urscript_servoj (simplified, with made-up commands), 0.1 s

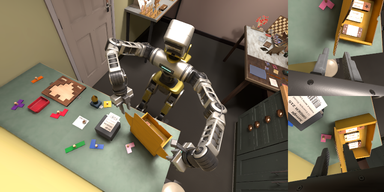R joints 115 18 -101 70 -57 78 -31, 520 -13 228, 7 34 -94, -99 15 -2, 30. L joints 108 34 -95 36 -65 106 -91, 567 309 228, -3 -34 -94, -99 15 -2, 30. Torso joints 363. Base. Camera 799 219 875, -53 -26 -81, -59 80 12
right: servoj([2.0103, 0.3135, -1.7550, 1.2288, -1.0004, 1.3585, -0.5335])
right: rq_move(185)
left: servoj([1.8876, 0.5905, -1.6504, 0.6309, -1.1322, 1.8425, -1.5822])
left: rq_move(185)
set_torso([0.363])
set_base([0.000, 0.000, 0.0000])

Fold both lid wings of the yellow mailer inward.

right: servoj([2.0101, 0.3143, -1.7552, 1.2316, -1.0028, 1.3564, -0.5354])
left: servoj([1.8859, 0.5925, -1.6502, 0.6346, -1.1321, 1.8404, -1.5813])
set_base([0.000, 0.000, -0.0002])
